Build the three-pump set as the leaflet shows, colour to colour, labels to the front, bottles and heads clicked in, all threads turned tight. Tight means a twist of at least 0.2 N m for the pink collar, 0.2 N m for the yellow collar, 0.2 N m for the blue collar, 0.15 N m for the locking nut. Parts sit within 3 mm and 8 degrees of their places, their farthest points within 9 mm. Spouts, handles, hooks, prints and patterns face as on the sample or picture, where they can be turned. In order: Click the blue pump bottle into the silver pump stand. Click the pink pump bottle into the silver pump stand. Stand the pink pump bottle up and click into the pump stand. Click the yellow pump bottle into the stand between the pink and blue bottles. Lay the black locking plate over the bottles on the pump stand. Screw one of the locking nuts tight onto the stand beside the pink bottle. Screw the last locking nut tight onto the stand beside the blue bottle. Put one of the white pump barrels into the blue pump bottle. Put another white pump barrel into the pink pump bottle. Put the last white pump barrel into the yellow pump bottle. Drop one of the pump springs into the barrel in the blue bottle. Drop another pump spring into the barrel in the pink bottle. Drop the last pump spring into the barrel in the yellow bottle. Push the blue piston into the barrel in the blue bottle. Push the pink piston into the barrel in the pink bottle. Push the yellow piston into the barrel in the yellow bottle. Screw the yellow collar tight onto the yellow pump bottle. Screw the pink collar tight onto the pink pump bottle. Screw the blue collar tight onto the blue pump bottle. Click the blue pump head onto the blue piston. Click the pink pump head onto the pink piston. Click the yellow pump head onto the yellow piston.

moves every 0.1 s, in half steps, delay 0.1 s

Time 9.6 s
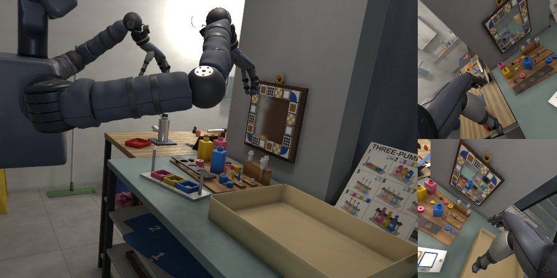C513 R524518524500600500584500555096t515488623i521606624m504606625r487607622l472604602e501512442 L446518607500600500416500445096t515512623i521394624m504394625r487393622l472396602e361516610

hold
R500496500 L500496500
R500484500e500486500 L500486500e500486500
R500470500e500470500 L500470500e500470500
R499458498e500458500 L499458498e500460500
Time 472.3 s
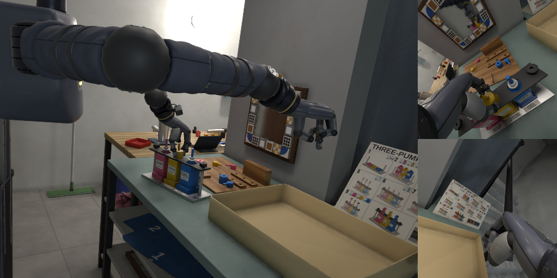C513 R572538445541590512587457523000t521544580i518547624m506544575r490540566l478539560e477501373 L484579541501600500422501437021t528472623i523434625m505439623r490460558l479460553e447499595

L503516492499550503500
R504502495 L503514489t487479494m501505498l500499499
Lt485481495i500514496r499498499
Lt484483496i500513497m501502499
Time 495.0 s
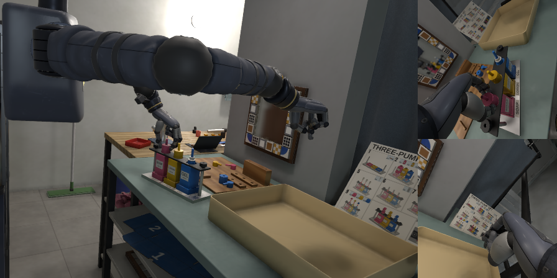C513 R575538473539590518583457536000t521544580i518547624m506544575r490540566l478539560e492501388 L471578552500600501402499521025t516473624i523432625m506432625r490460559l479459553e407491614

L503498501497562499500
L504498503t500488497r499499499l500499499
hold
hold
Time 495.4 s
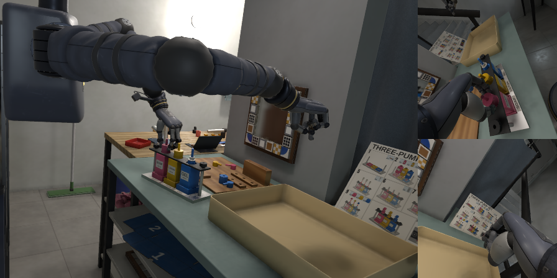C513 R576538473539590518583457536000t521544580i518547624m506544575r490540566l478539560e492501388 L471578552500600500416500554025t516473624i524433625m506432625r490459557l478458552e409478610

Lt499489497i499504499r500499499
L502500499500492500500t500496499i500502499m500502499e487526514
L501500497500468500500t500501500i500499500m500499500r500501500
L500500500500442500500t500501500i500498500m500498500r500501501
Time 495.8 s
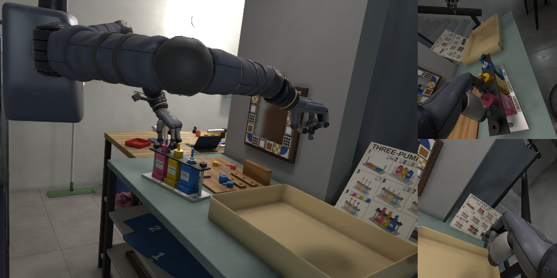C513 R576538473539590518583457536000t521544580i518547624m506544575r490540566l478539560e492501388 L471578552500600500413500550027t515475624i524433625m506432624r490458556l478458551e408480611

L499500503500428500500t501502500i500496500m500497500
L501500502502414499500t501503500i500495500m500496500e526554498
L502500499502402499500m500497500
L503498496500398500500t500503500r500500502l500501501e580532467
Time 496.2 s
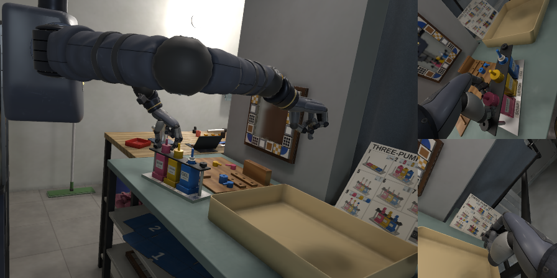C513 R575538473539590518583457536000t521544580i518547624m506544575r490540566l478539560e492501388 L471578552499600500400499503033t515477624i524429625m506429625r490459557l478458551e407496615

L501500497500398500500m500499500r500502503l501502503
L500500500502398499500t500502500i500499500r500501506l501503504e595526444
L497502499503396501500r500500504l501501505e588522443
L499500498501396502500r500500502
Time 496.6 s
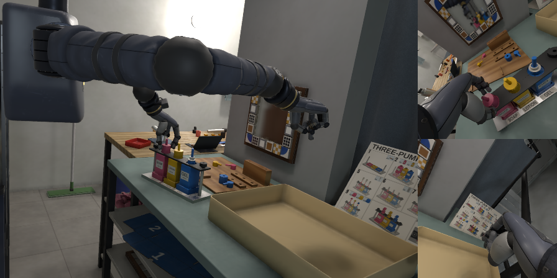C513 R576538473539590518583457536000t521544580i518547624m506544575r490540566l478539560e492501388 L472577552501600499432500426038t515480624i524427625m506427625r490460561l479461555e424503606

L499502498501398502500r500500502l500500503e563514444
L499502498502398504500r500500502e562474442
Re500502500 L499498498501408502500r500500502l500500502e551450446
L499498498500444500500r500500502e528462467
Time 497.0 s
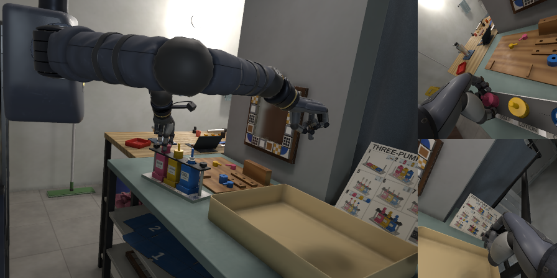C513 R576538473539590518583457536000t521544580i518547624m506544575r490540566l478539560e492502388 L471578552500600500493500400038t515480624i524427625m506427625r490460564l479461558e438504594

hold
hold
hold
hold
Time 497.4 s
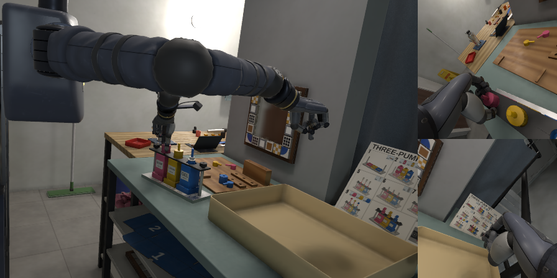C513 R576538473539590518583457536000t521544580i518547624m506544575r490540566l478539560e492502388 L471578552501600500518500402038t515480624i524427625m506427625r490460566l478461560e441500590

Lt500499500
L503500501500502500500t500495500i500503500m500504500
L501500502500504500500
L499500503500504500500t500496500i500503501m500504501
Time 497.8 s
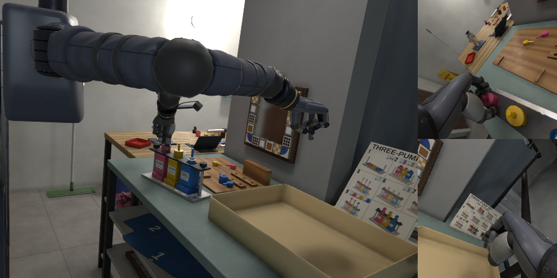C513 R576538473539590518583457536000t521544580i518547624m506544575r490540566l478539560e492502388 L472578552500600500517500401034t515477624i524428625m506429625r490460566l478461560e441499590

L498500501500512500500t500496500i500503500m500504500
L500500500500546500500t500501500i500504500
L500500500500582500500t500498500i500501500m500501500
L500500500500598500500t500492498i499502499m500503499r500499498l500500498e469462527
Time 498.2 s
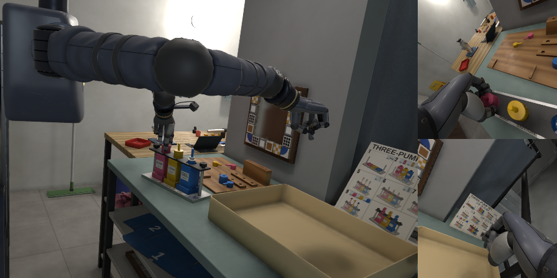C513 R576538473539590518583457536000t521544580i518547624m506544575r490540566l478539560e492502388 L472578552500600500492500400028t516476624i524432625m506432625r490460566l478461560e440498592

L498500501500600500500t500486497i499504499m500505498r500500497l501500497
L499500503500600500500r500500497e444464545
L501500502500602500500t499487497i500505499m500506498r500500497l501499497e425484560
L501500502500602500500t499487497r500500497e401518574
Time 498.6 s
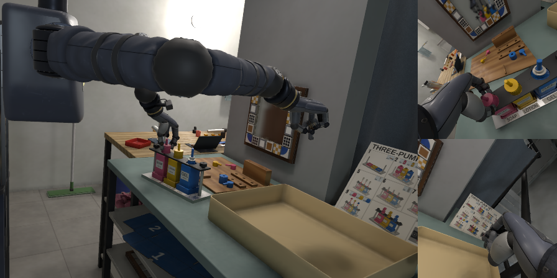C513 R576538473539590518583457536000t521544580i518547624m506544575r490540566l478539560e492502388 L472578552500600500426500433026t517474624i523433625m506433625r490460563l479461557e431491599

L499500503497600499500r500500497l500500498e389528572
L499500503497600499500r500500497l500500498e397512554
L501500502499602498500l500500498
L501500502500598500500e463450506
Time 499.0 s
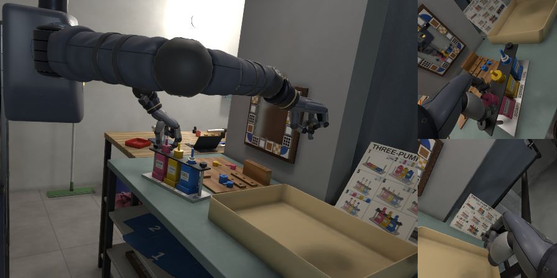C513 R575538473539590518583457536000t521544580i518547624m506544575r490540566l478539560e492502388 L471578552499600500400499502025t517473624i524433625m506433625r490460559l479460554e411493613

L502500499498592501500t498487497m500507498r500499498l500499498
L503500501497560499500
L504498503499522498500
Lr500499499l500499499
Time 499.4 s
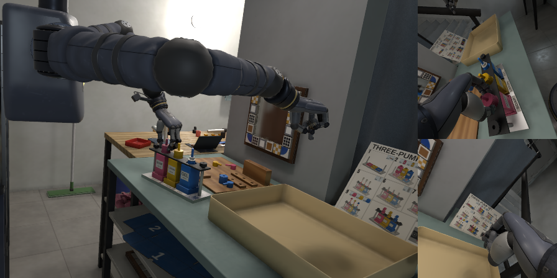C513 R576538473539590518583457536000t521544580i518547624m506544575r490540566l478539560e492502388 L471578552500600500416500554025t516474624i524433625m506433625r490459557l478459552e408480611

hold
Lt499489497i499504499m500506498
L503500501500498500500t500495499i500502500m500502499
L503500501500494500500t500501500i500499500m500499500r500501500l500501501
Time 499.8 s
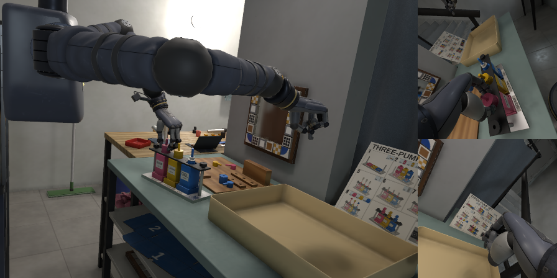C513 R575538473539590518583457536000t521544580i518547624m506544575r490540566l478539560e492502388 L471578552500600500416500554026t516474624i524433625m506433625r490458556l478458551e409479611

L502500499500466500500t500502500i500498500m500498500
L500500500500434500500t500503500i500497500m500497500
L500500504500412500500t500503500i500495500m500496500
L502500504500400500500t500504500m500496500r500500503l501501502
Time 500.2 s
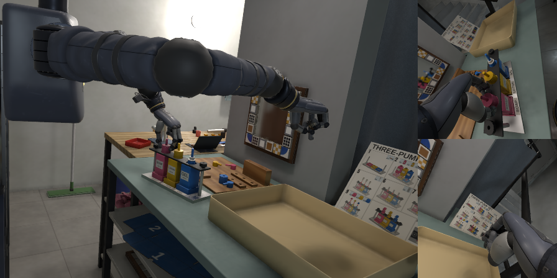C513 R576538473539590518583457536000t521544580i518547624m506544575r490540566l478539560e492502388 L471578552499600500403499524032t516477625i524431625m506430625r490459556l478459552e405490615

L501498497499398498500i500497500r500501504l501501504e566544475
L503498496502396499500r500501507l500501503
L502500499502396499500l501502503e592532452
L499502498500398500500i500499501r500500502l501501503e593522440
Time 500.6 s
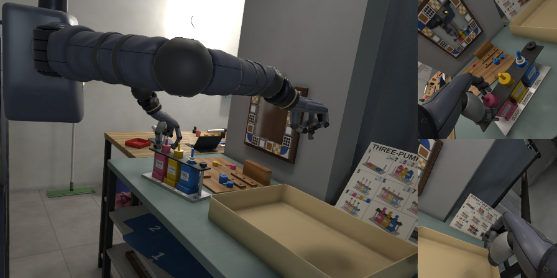C513 R576538473539590518583457536000t521544580i518547624m506544575r490540566l478539560e492502388 L472578552500600499413500450038t515480625i524427625m506427625r491460562l478460555e416501611

L499500498501398502500r500500502
L499500498501396502500l500500502e570524443
L497502499501396502500e566488441
L499500498502398504500r499499501l500500501
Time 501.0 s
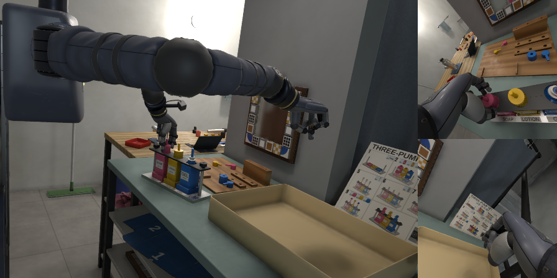C513 R576538473539590518583457536000t521544580i518547624m506544575r490540566l478539560e492502388 L472578552501600499463499407039t515481625i524426626m506427625r491461565l479461558e433507600

L501498497501420502500
Re502500499 L499500498501462502500e524458472
Ll500500501
L499498503
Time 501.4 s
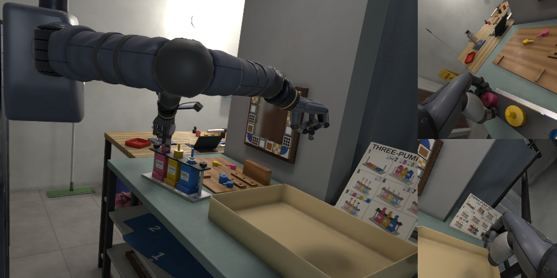C513 R576538473539590518583457536000t521544580i518547624m506544575r490540566l478539560e492502388 L472578552500600500518500402039t515481625i524426626m506427625r490460566l479461559e441503591

L497502499500500500500
hold
hold
L498498501500502500500t500494500i500506500m501505500
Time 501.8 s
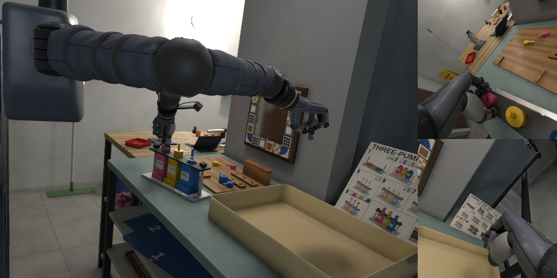C513 R576538473539590518583457536000t521544580i518547624m506544575r490540566l478539560e492502388 L472578552500600500518500402039t515481625i524426626m506427625r490460566l479461560e441500591

L497498499500504500500
L500500500500506500500t500495500i500506500m500505500
L500500500500512500500m500501500
L500500500500544500500t500493498i499505499m500503499r500500499l500499499
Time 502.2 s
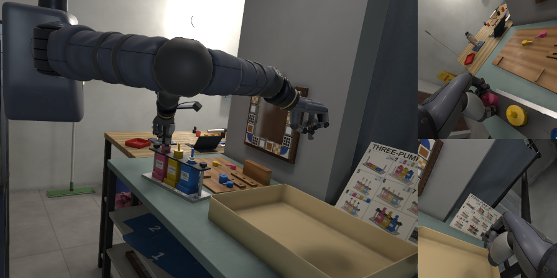C513 R576538473539590518583457536000t521544580i518547624m506544575r490540566l478539560e492502388 L471578552500600500514500401028t515475625i524432626m506432625r490460566l479461560e441500591

L500500500500580500500t501488497i499507498m500505498r500500497l501500497e478472523
L500500500500598500500t501486496i499507498m500506498l501500497e468460530
L500500500500602500500r500500497l501499497
L500500500500602500500i499507498m500506498r500500497l501499497e444464548
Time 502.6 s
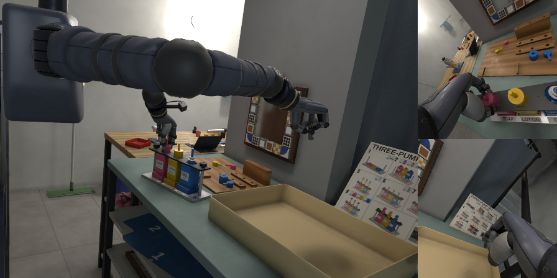C513 R576538473539590518583457536000t521544580i518547624m506544575r490540566l478539560e492502388 L471578552500600500457500410025t516474624i524434625m506433625r490460563l479461557e437495595

L500500500498602501500t500486497e423484560
L500500500498602501500r500500497l500500498e402512572
L500500500499602498500e389528572
L498500501499602498500r500499497l500500498e397514554
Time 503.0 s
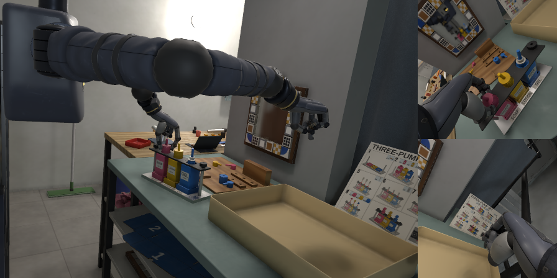C513 R576538473539590518583457536000t521544580i518547624m506544575r490540566l478539560e492502388 L471578552499600500410499456025t515474624i524434625m506433625r490460560l479460554e421492607

L500500500500600500500
L500500500500598500500t501488497m500505499r500499498l500499498e464448505
L501500497498592501500t500489497
L502500499497560499500t500490498i499507499r500499499
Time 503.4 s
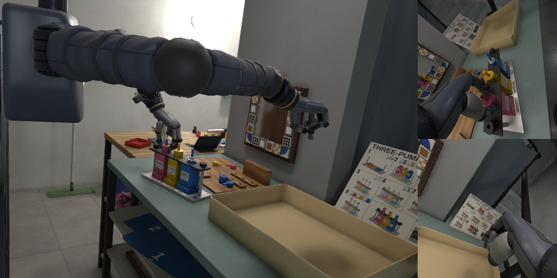C513 R575538473539590518583457536000t521544580i518547624m506544575r490540566l478539560e492502388 L471578552499600501407499538025t515473624i524433625m506432625r490459557l478459552e406489614

L503498501499524498500i499506499l500499499
Lm500504499r500499499
L500500500t500490498i500504499m500503499r500499499
Lt500493498i500503499m500502499
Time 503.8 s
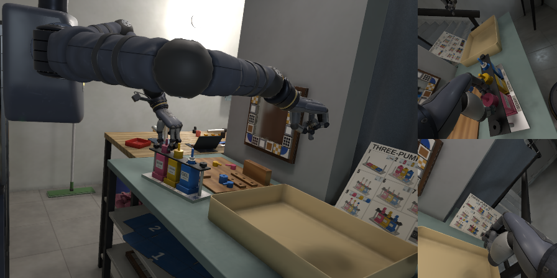C513 R576538473539590518583457536000t521544580i518547624m506544575r490540566l478539560e492502388 L471578552500600500416500554026t515474625i524434626m506433625r490458556l478458551e409479611

L500500500500498500500t500497500i500501500m500501500
L500500500500494500500t500501500i499500500m500500499r500501501
L499502498500466500500t500502500i499498500m500498500
L499502498500430500500t500503500i500497500m500497500
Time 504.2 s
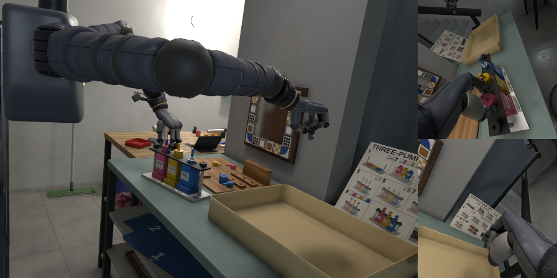C513 R576538473539590518583457536000t521544580i518547624m506544575r490540566l478539560e492502388 L472578552500600500414500550028t515476625i524433626m506432625r490458556l478458551e408481611

L499500503500408500500t501503500i500495500m500496501
L502498504500400500500t500504500i500494500m500495500r500500503l500501501e538558491
L502498499500398500500m500497500r500501504l501502505
L503498496502396499500m500498500r500501503l500502504e586536462
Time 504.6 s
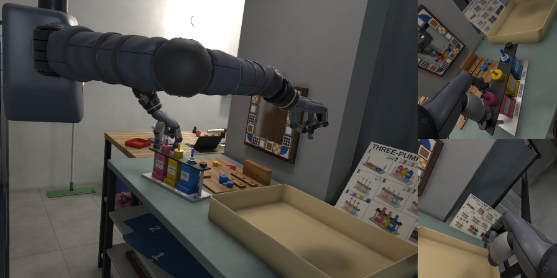C513 R575538474539590518583457536000t521544580i518547624m506544575r490540566l478539560e492502388 L471578552499600500400499494036t515479625i523428626m506428625r490459557l478458551e408498615

L501500497502396499500r500501505l500500504
L500500500502398499500l500501504e593520440
L498500501501398502500r500500504l501501504
L500500500501398502500e570516441
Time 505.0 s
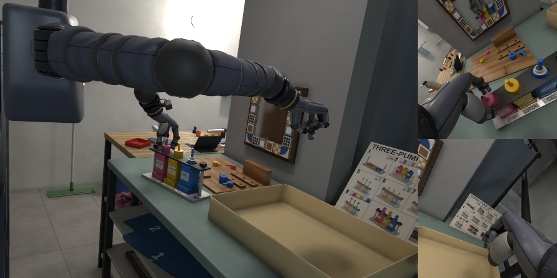C513 R576538473539590518583457536000t521544580i518547624m506544575r490540566l478539560e492502388 L472578552501600499440500420040t515481625i523426626m506426625r490460564l478461557e426505605

Re500494500 L499502498501398502500t500499500r500500502e568482440
Re498494501 L501498497501398502500l500500501e562450438
L499498498501424502500e541454454
L500498500501464502500
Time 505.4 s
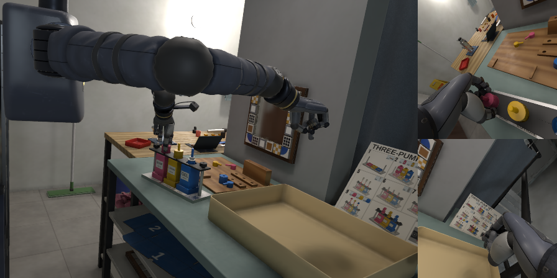C513 R576538473539590518583457536000t521544580i518547624m506544575r490540566l478539560e492501388 L472578552501600500510500400039t515480625i523426626m506426625r490460566l479461559e439502593

hold
hold
hold
hold
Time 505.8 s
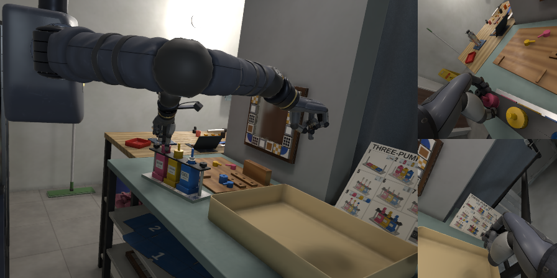C513 R576538473539590518583457536000t521544580i518547624m506544575r490540566l478539560e492502388 L471578552500600500518500402039t515480625i523426626m506426625r490460566l479461560e441499591

L501500497500502500500t500494500i500506500m500505500
L499502498500504500500
L500502500500506500500t500494500i500506500m500505500
L498500501500506500500t500495500i500505500m500505500
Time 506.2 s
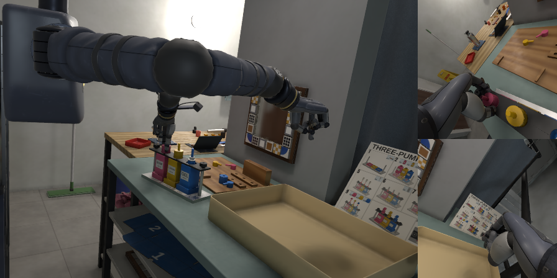C513 R576538473539590518583457536000t521544580i518547624m506544575r490540566l478539560e492502388 L472578552500600500516500401030t515475625i523431626m506431625r490460566l479461560e441499590

L498498501500506500500t500494498i500504499m500502499
L500500500500506500500t501483495i499508497m500506497r500500497l500499498
L500506500500506500500t502474491i499512496m499510496l501500497
L500510500500506500500t502474491i498513496m499510496r500500497l501499497
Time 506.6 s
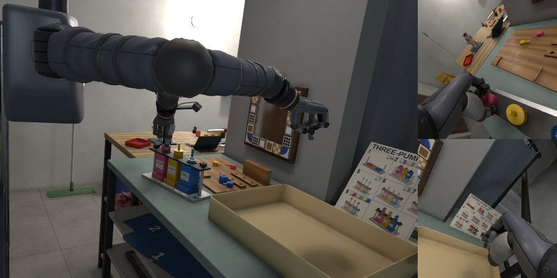C513 R576538473539590518583457536000t521544580i518547624m506544575r490540566l478539560e492502388 L472578552500600500512500401026t515474624i524433625m506433625r490460565l478461559e441499591

L498514501500504500500t503473491i498513496m499511496r500500497l501499497
L499518503500510500500m500511496
L499518503500544500500r500500497l500500498e493488508
L499518503498580501500r500500497l500500498e481476519
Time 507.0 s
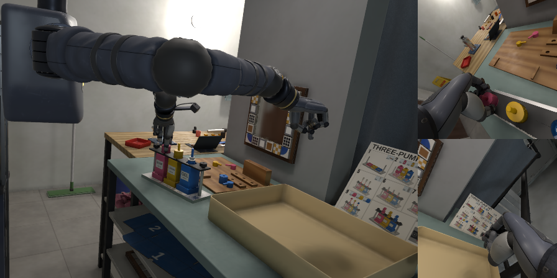C513 R575538473539590518583457536000t521544580i518547624m506544575r490540566l478539560e492502388 L472579552501600500503500400024t515472624i523434625m505433624r491460561l479460555e441499591

L499518503499596503500e469470532
L499518503499600503500r499499497l500499498e460470537
L501518502499600503500e445490549
L501518502498600501500e419518569
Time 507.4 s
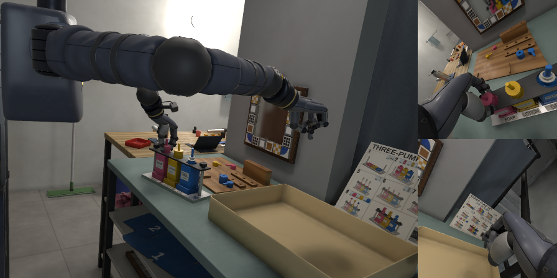C513 R575538473539590518583457536000t521544580i518547624m506544575r490540566l478539560e492502388 L471579552500600500438500422024t515473624i523434625m506434624r490459558l479459553e435492597

L501518502498602501500r500499499l500499499e397540579
L499518503500602500500e393540567
L501518502500600500500e408516548
L501518502500600500500r500498499e433482528
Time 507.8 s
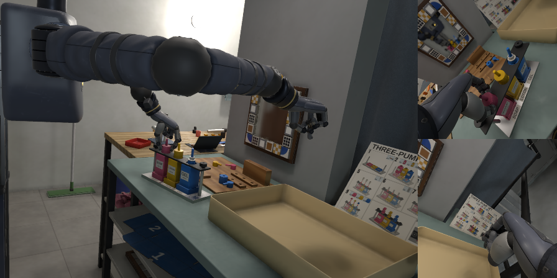C513 R575538473539590518583457536000t521544580i518547624m506544575r490540566l478539560e492502388 L471579552500600500401500485024t516473624i523434625m506434624r490458556l478458551e415496611

L500518500499600503500e471450506
L499518498499594503500e517424477
L501516497498560501500e526442477
L498516496498524501500e517482489
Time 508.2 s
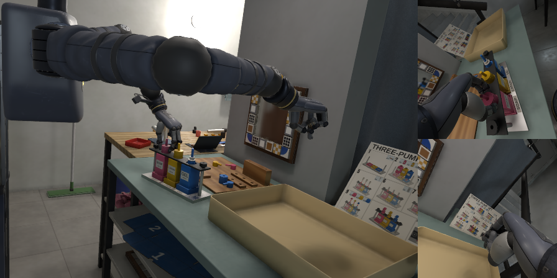C513 R575538474539590518583457536000t521544580i518547624m506544575r490540566l478539560e492502388 L472579553500600500413500550022t524472624i523433625m505436623r490457556l478458551e408484612

Le508506498
hold
L497516495500502500500t496479493i500511497m501506498
L497512495t498492498i500504499m500502499
